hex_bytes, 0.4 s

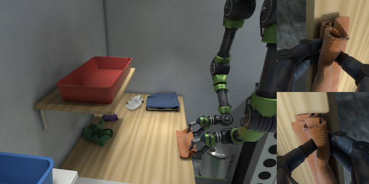R 342 772 1000, -65 75 9, 73 66 -20, 4, tips 0 -14 145, 12 6 147, -12 7 146. L 318 772 833, -66 75 9, -74 -66 11, 5, tips 0 15 145, 12 -6 147, -12 -7 146. Base. Camera 806, 0 43 90, 100 0 0

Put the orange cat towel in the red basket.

7B147E69B7618257F3FFF8008008008008008008008008007F9B8869C8977FE7F6FFF800800800800800800800800800800800800
